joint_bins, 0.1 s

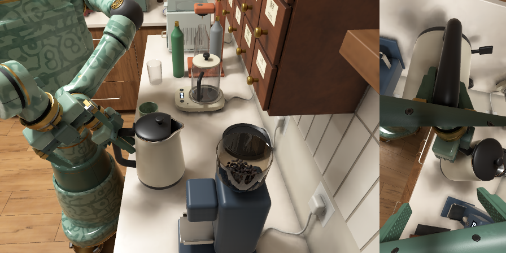R joints 102 31 -96 71 -89 92 -163, 554 -128 327, -2 42 -91, 12 90 41, 110. L joints 97 -8 -120 78 106 -103 168, 494 13 168, 41 42 -81, -71 70 0, 24. Torso joints 460. Camera 1005 -283 759, -50 54 -68, 74 67 -1

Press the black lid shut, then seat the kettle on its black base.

128 128 128 129 128 128 129 255 128 128 128 128 128 128 128 0 128
